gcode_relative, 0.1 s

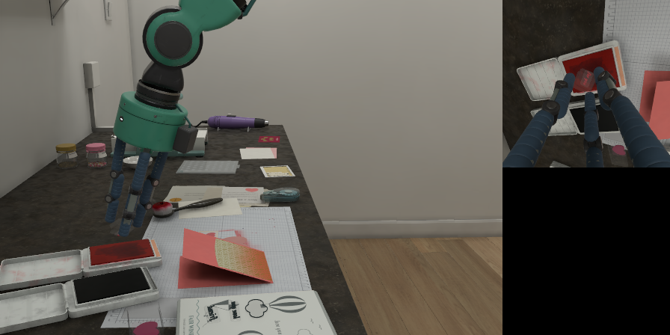R 1042 48 69, 31 -4 -95, -70 -68 -20, 34. Camera 850 802 367, -1 -96 -27, -100 2 -1

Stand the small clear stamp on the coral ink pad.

G91 G1 X0.2 Y0.0 Z-3.5 A0.0 B0.0 C0.0 S0.2
